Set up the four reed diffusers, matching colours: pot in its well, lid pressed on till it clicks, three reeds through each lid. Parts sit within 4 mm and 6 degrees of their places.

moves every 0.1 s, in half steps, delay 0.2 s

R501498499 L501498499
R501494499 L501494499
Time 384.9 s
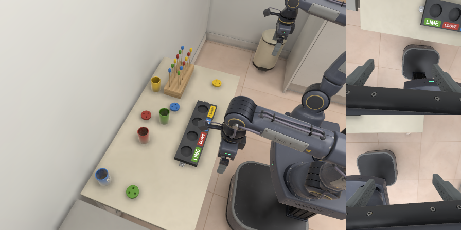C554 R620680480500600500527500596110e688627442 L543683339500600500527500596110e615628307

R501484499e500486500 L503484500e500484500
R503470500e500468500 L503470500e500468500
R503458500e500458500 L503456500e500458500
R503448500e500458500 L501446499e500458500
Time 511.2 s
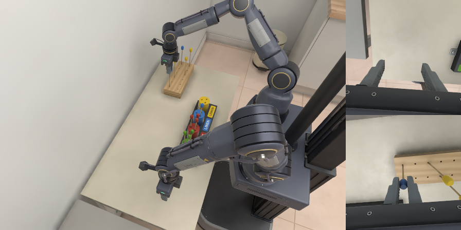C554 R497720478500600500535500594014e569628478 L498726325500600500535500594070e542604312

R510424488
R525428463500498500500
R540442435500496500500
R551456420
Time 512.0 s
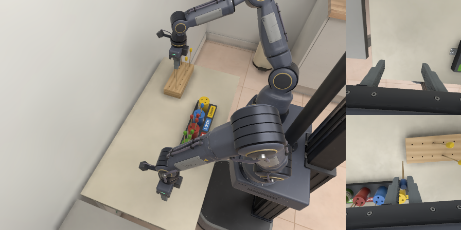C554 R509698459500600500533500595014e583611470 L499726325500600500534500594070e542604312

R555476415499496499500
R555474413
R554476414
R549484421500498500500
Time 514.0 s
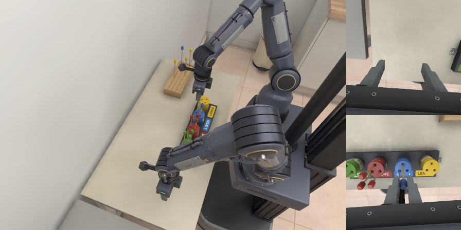C554 R530712423501600501528499596014e581608461 L498726325500600500535500594070e543604312

R503524500
hold
hold
hold
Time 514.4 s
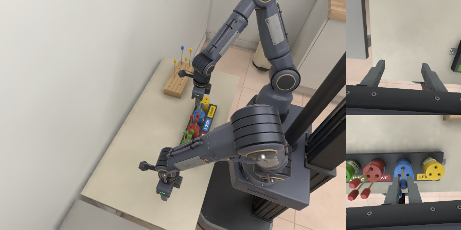C554 R531718423501600501528499596014e577610461 L498726325500600500534500594070e542604312

R503500500500500500511
hold
hold
hold
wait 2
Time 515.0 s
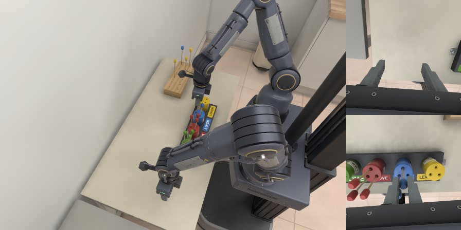C554 R531718423501600501528499596025e577610461 L498726325500600500535500594070e542604312

R501488501
R501466501
R501450513500498500500
R496448534500496500500
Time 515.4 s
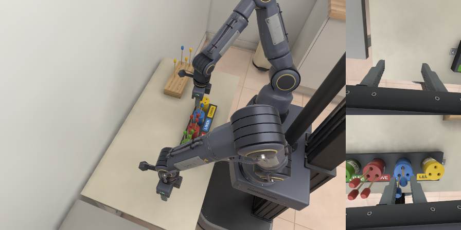C554 R530715423501600501528499596025e579609461 L498726325500600500535500594070e542604312

R491458563500492500500
R487476589500490500500
R487492600499490501500
R487500603500490500500
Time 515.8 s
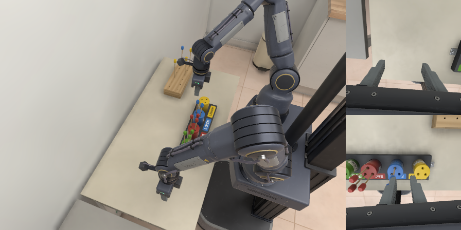C554 R528706436501600501523499597025e588607465 L498726325500600500535500594070e542604312

R487502603500490500500
R485502604500490500500e510518534
R485502607501490501500e507522534
R487504603501490501500
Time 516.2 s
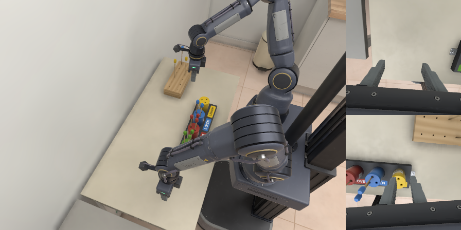C554 R525706458501600500516500599025e591609472 L498726325500600500534500594070e542604312

R485502604501490501500
R485502601500490500500
R485502604500490500500
R487502603501490501500
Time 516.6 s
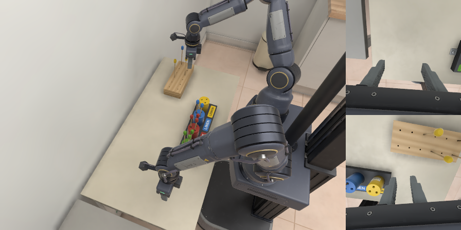C554 R521707481501600500508500600025e592614478 L498726325500600500535500594070e543604312

R487502603501490501500
R487502603500490500500
R485504604501490501500
R484508603501490501500
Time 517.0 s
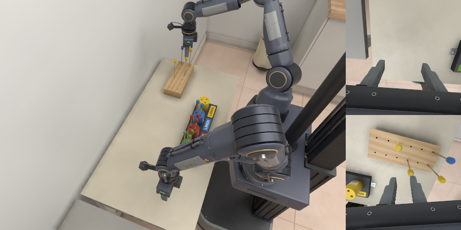C554 R518708503500600499501501600025e589621485 L499726325500600500534500594070e543604312

R487520589501490501500e475556535
R489538570500490500500
R494548544
R498550518501498501500
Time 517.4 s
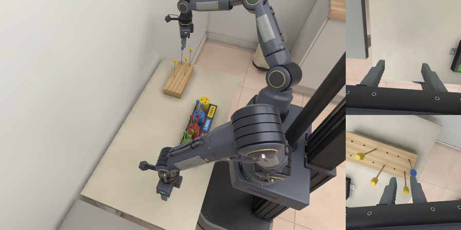C554 R515713522500600499493501600025e584633492 L498726325500600500535500594070e543604312

R501538501
hold
hold
hold
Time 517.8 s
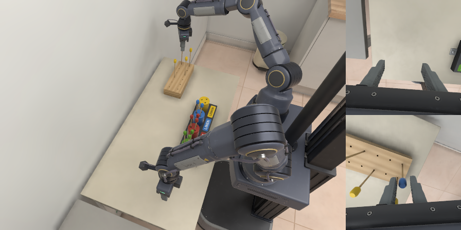C554 R514721525500600499492501600025e582637494 L499726325500600500534500594070e543604312

R501498499
hold
R502498496
hold
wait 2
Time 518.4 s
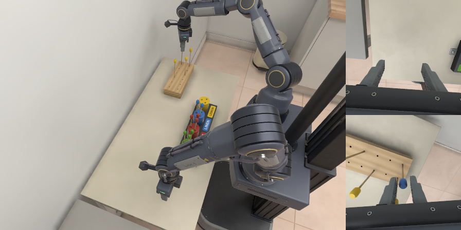C554 R514721525500600500492500600025e582637494 L498726325500600500535500594070e543604312

R501498499500500500485
hold
hold
hold
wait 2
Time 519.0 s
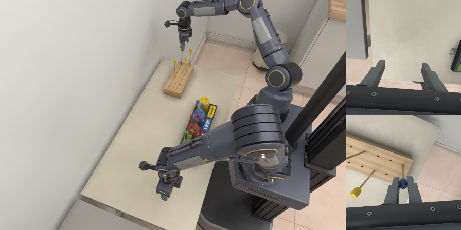C554 R514721525500600500492500600014e582637494 L499726325500600500535500594070e543604312

R501496499
R501476499
R501448499
R503418497500496500500
R503398494500492500500
R506390486500490500500
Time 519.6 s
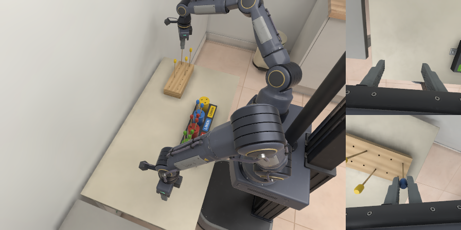C554 R514714524500600500492500600014e583633492 L498726325500600500535500594070e543604312

R506392475500488500500
R511400459500486500500
R513408441500484500500e526458475
R519428424500486500500
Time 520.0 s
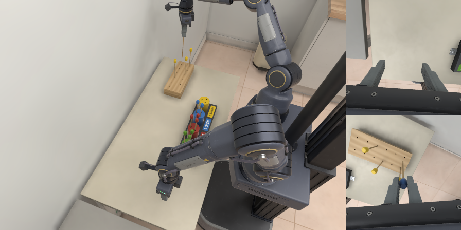C554 R515691521499600500484500599014e587623486 L499726325500600500534500594070e543604312

R523442407500486500500
R525466398499486499500
R525484395499486499500
R525498392500486500500
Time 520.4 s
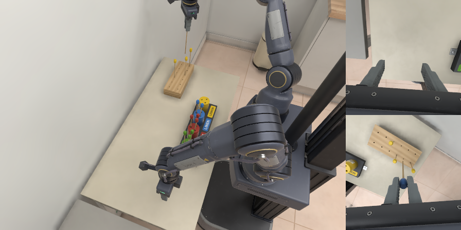C554 R519676504499600500473500596014e596613479 L499726325500600500535500594070e542604312

R528504389499486501500
R528506392499486501500
R526506393499486499500
R526508393499486499500
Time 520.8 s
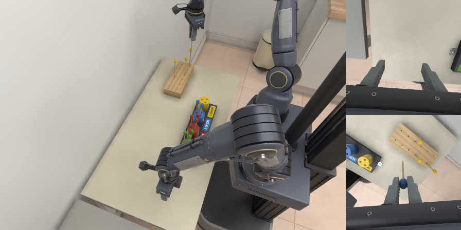C554 R524676480499600500463500593014e603606472 L498726325500600500534500594070e542604312

R526508393499486501500
R528510392499486501500
R526510393500486500500
R525516395500486500500e492498494
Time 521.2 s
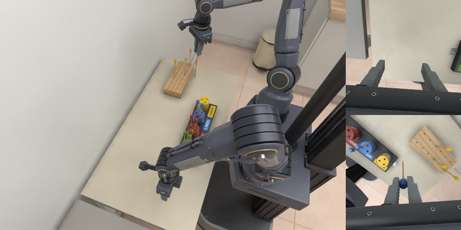C554 R530678457499600500454500589014e607602466 L498726325500600500535500594070e542604312

R525522395499486499500
R525536400497486500500
R521548414499486501500
R516552447499490501500
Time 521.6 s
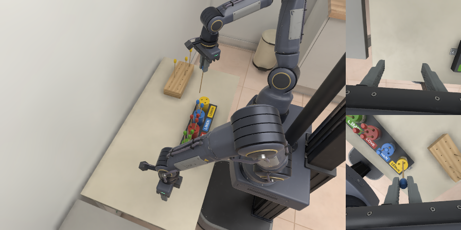C554 R535683434499600500444500583014e603602465 L498726325500600500534500594070e542604312

R508550476500494500500
R503530494
hold
R503498500499500501500
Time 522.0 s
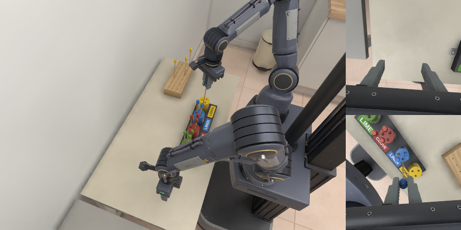C554 R537694424499600500439500579014e597604465 L498726325500600500535500594070e542604312

hold
hold
hold
hold
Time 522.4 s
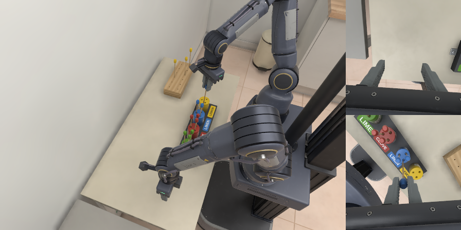C554 R537694424499600499439500579014e597603465 L498726325500600500534500594070e542604312

R501500501
hold
hold
R501498501
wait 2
R503508500
R501520499503500500500
R501534499
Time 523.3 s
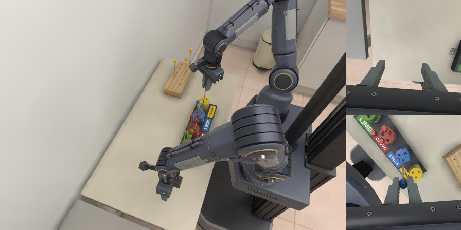C554 R537694425499600499439500579014e597604466 L498726325500600500535500594070e542604312

R501546499
R503558500
R503566500
R503564500
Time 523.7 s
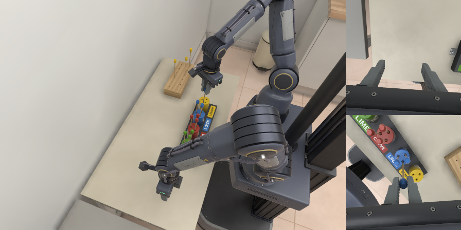C554 R537703424499600500439499579014e590606466 L498726325500600500534500594070e542604312

R501554499
R501538499
R503522500
hold
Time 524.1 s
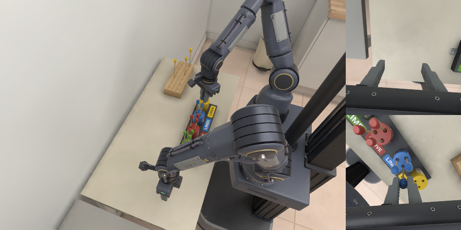C554 R537716424499600500439499579014e582610467 L498726325500600500535500594070e542604312

R503502500
hold
hold
R501498501500500500511
hold
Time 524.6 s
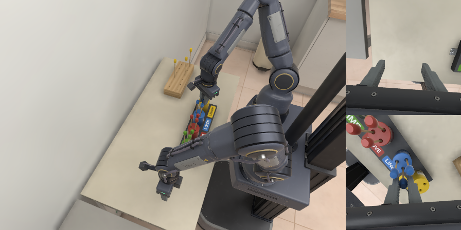C554 R537718425499600500439499579014e581610467 L498726325500600500534500594070e542604312

hold
hold
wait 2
R503496500e501504507
R503478500
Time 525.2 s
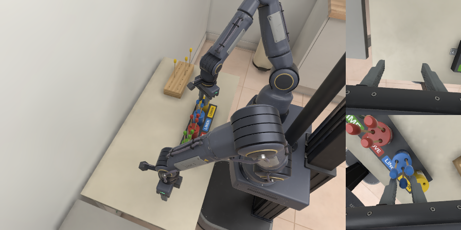C554 R537718425499600500439499579025e582610467 L498726325500600500535500594070e542604312

R501460504
R496448523500506500500
R491448546500512500500
R485464574500514500500
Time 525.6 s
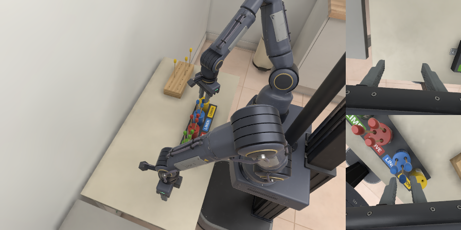C554 R536710426499600501440499580025e587608468 L498726325500600500535500594070e543604312

R481484594500516500500
R478494605500518500500
R478496603500516500500
R480496604500516500500
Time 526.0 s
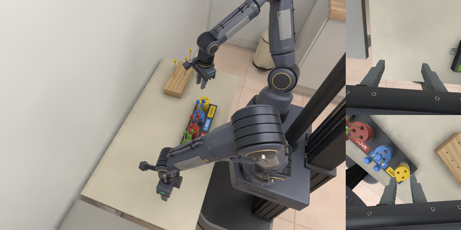C554 R532706445499600500450499587025e595607471 L498726325500600500534500594070e542604312

R480498604500518500500
R480498601500518500500
R477498601501516499500e493524528
R477498604501516501500e490528531
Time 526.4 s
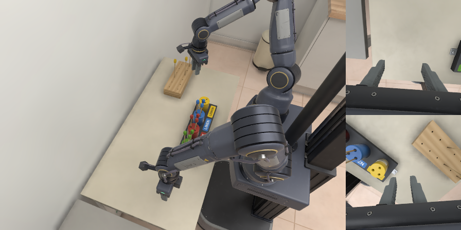C554 R527705467500600500462500592025e597610476 L498726325500600500534500594070e543604312

R478498603501516501500
R480504601500518500500
R480516596500518500500
R483542573501516501500
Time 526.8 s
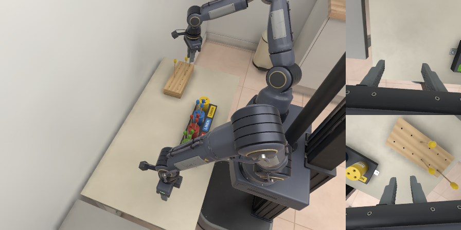C554 R522705490500600499474501596025e594616482 L499726325500600500535500594070e543604312

R490564551503514500500
R495566524501508499500
R500552508
R501528499
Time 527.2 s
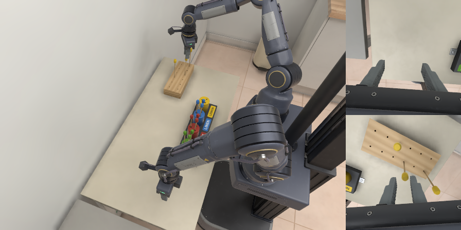C554 R519717502501600500483500599025e588624487 L498726325500600500535500594070e543604312

R503508497
hold
R501498499
hold
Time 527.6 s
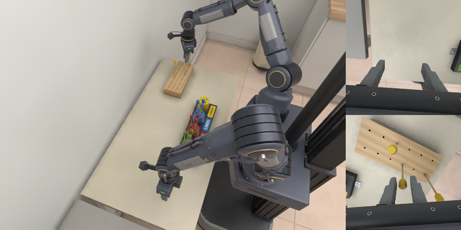C554 R519721502500600500483500599025e587626488 L499726325500600500534500594070e543604312

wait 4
R503498497500500500485
hold
R501498499
hold
hold
hold
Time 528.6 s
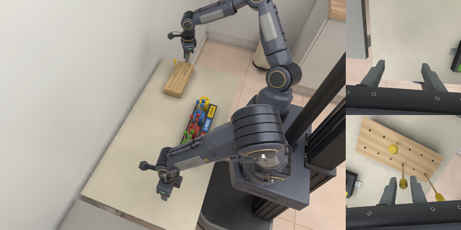C554 R519721502501600500483500599020e587626488 L498726325500600500534500594070e543604312

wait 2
R501488499
R501468499
R502442496
R505424490500502500500
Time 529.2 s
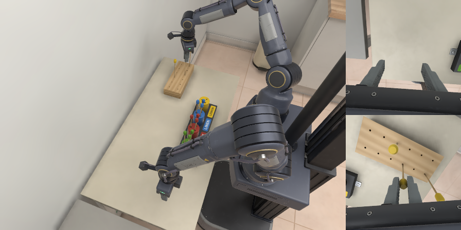C554 R519719502501600500483500599014e588624487 L498726325500600500535500594070e543604312

R512424469500506500500e526466478
R525436439500510500500
R534454416500510500500
R536464404500510500500
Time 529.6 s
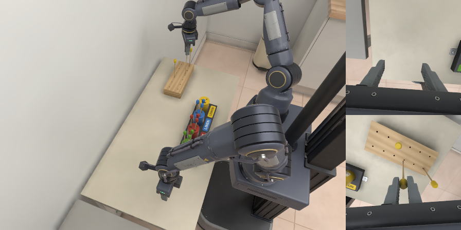C554 R521704497500600500486500599014e594616482 L499726325500600500534500594070e543604312

R537472402500512500500
R537476402499512499500
R539476404499510499500
R537476402500510500500
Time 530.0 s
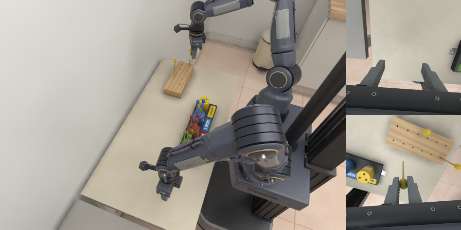C554 R528697477500600501495499600014e601607473 L498726325500600500534500594070e543604312

R537476402500512500500
R539476401500512500500
R538480406499510499500
R534488413497510500500
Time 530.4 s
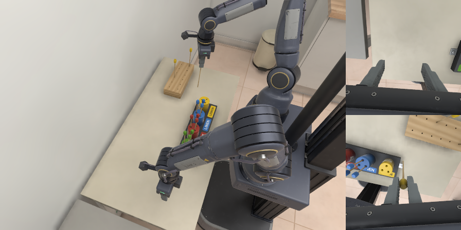C554 R536692456500600501503499600014e608602465 L498726325500600500534500594070e543604312

R525504436
R512520466500504500500
R506522489
R503512497
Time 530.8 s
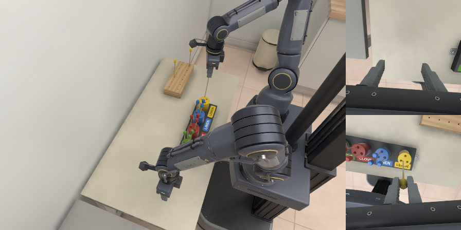C554 R542691440500600501509499600014e609600462 L499726325500600500535500594070e543604312

hold
hold
hold
hold
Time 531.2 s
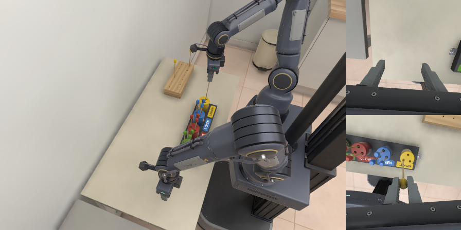C554 R542694439500600501510499600014e608600463 L498726325500600500535500594070e543604312

R501500501
R503500503
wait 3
R503508500
R503520500
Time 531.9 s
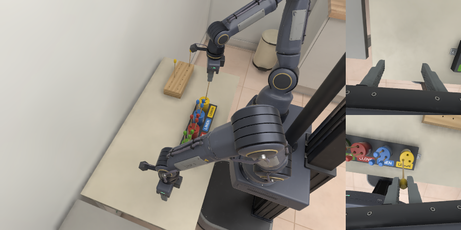C554 R542694439500600501510499600014e608600463 L498726325500600500535500594070e543604312

R501534501
R501546501e470514520
R503560500
R503566500500500500500
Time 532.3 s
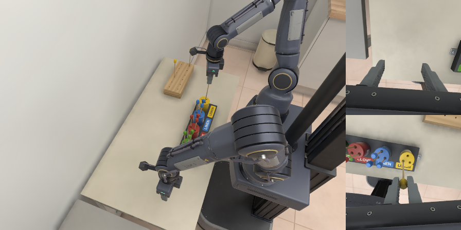C554 R542701439501600501510499600014e604602465 L498726325500600500535500594070e543604312

R503562500
R503554500
R503536500
R503522500
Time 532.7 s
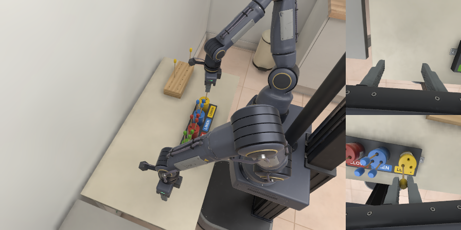C554 R542715440501600501510499600014e595606468 L498726325500600500534500594070e542604312

R501510501
hold
hold
R501498499
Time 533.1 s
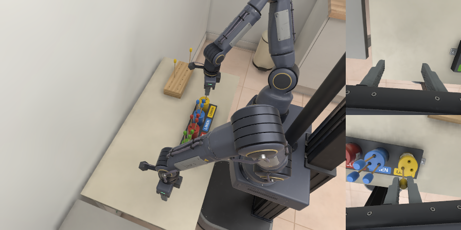C554 R542718440501600501510499600014e592607469 L498726325500600500534500594070e543604312

R501498499500500500511
hold
hold
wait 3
R503496500
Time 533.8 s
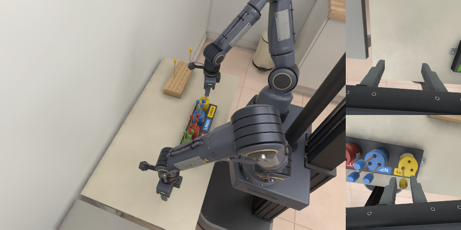C554 R542718439501600501510499600025e592607469 L498726325500600500534500594070e543604312

R503478500
R501458504
R498448527500504500500
R493452551500506500500
